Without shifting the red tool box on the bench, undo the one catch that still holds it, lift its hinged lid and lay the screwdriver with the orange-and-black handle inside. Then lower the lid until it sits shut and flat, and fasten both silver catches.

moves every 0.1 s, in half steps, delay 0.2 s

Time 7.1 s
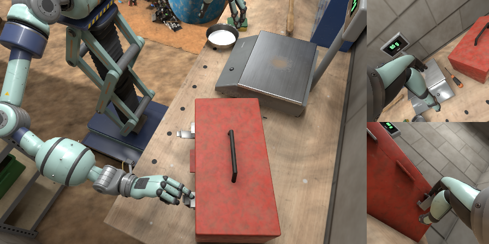C560 R491674289579551466554416499040t515509624i515585626m506543574r490540566e368643337 L522621408500600500409500540096t515512623i521394624m504394625r487393622e512590498

R450510507500500517500
R453526508i500498499
R463530511500500500500
R478496527501500492500i500501499
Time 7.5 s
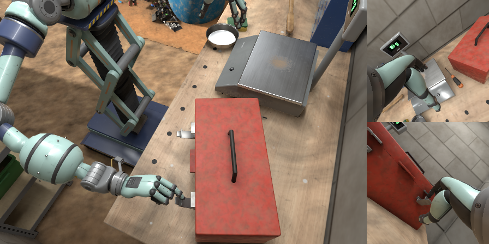C560 R484675289571562466565424499037t515510624i516581626m506543574r490540566e361635336 L522621408500600500409500540096t515512623i521394624m504394625r487393622e512590498

R491454547501498484500i500501500
R506438568504494482500i500503500
R519444581508488484500i500503500
R529456588511484484500
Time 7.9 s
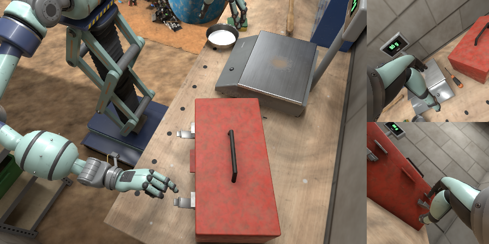C560 R481673295575557467560420499038t515510624i515581625m506543574r490540566e357633336 L522621408500600500409500540096t515512623i521394624m504394625r487393622e512590498

R539464588511484484500
R545480576507488490500
R549492561505492494500
R547498542
